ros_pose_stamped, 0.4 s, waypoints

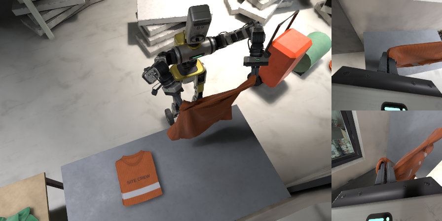R 552 -306 1479, 67 23 -71, -64 -31 -70, 4. L 552 107 1479, 67 -23 -70, -33 -94 0, 3. Base. Camera 1018 -526 2430, -44 13 -89, 35 94 -4
right_pose: {position: {x: 0.5521, y: -0.3064, z: 1.4794}, orientation: {x: -0.775, y: 0.504, z: -0.233, w: 0.303}}
right_gripper: {position: 0.0043}
left_pose: {position: {x: 0.5521, y: 0.1069, z: 1.4790}, orientation: {x: 0.910, y: -0.154, z: 0.379, w: 0.063}}
left_gripper: {position: 0.0025}
base: {forward: 0.0000, left: 0.0000, turn_left: 0.000}

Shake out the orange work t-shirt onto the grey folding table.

right_pose: {position: {x: 0.5535, y: -0.3092, z: 1.4867}, orientation: {x: -0.827, y: 0.406, z: -0.281, w: 0.269}}
right_gripper: {position: 0.0000}
left_pose: {position: {x: 0.5539, y: 0.1110, z: 1.4862}, orientation: {x: 0.910, y: -0.131, z: 0.389, w: 0.055}}
left_gripper: {position: 0.0000}
